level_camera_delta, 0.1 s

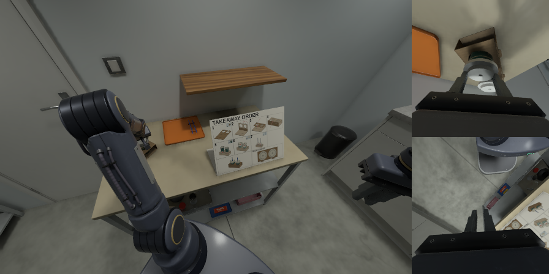R 394 346 137, 0 100 0, -87 0 49, 14. L -373 563 544, -32 84 43, -80 0 -59, 59. Base. Camera 664, 0 70 71, 100 0 0

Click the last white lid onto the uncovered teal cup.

R500500500 L500501500500500500510 B500500500
